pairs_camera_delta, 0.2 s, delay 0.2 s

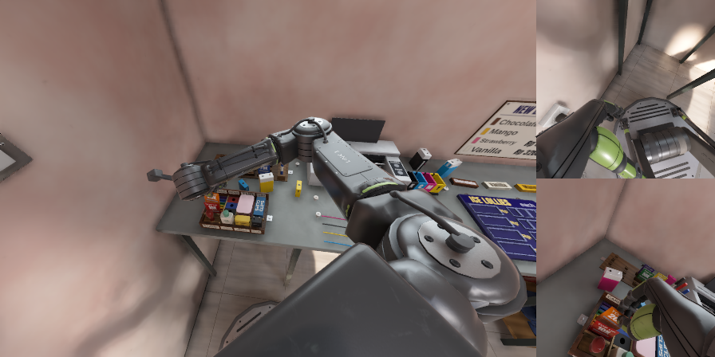R -192 47 604, -13 62 78, 13 -76 63, 0, tips 15 39 123, 24 52 125, 6 51 124, -10 42 56, -22 42 51. L -206 607 512, 67 53 52, 53 15 -84, 96, tips 15 12 123, 21 -106 124, 4 -106 125, -13 -107 122, -28 -104 102. Base. Head -33 48. Camera 1418, 0 -67 -74

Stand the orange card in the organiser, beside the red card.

R: position x=+0 y=+1 z=+2 rotation rx=+0.0 ry=-0.1 rz=+0.0 thumb thumb_x=+1 thumb_y=+8 thumb_z=-2 index index_x=-1 index_y=-3 index_z=-1 middle middle_x=+0 middle_y=-5 middle_z=-2 ring ring_x=+0 ring_y=+0 ring_z=+1 little little_x=+1 little_y=-1 little_z=+1 | L: position x=+0 y=+0 z=+0 rotation rx=+0.0 ry=+0.0 rz=+0.0 | base forward=+0 left=+0 turn_left=+0.0
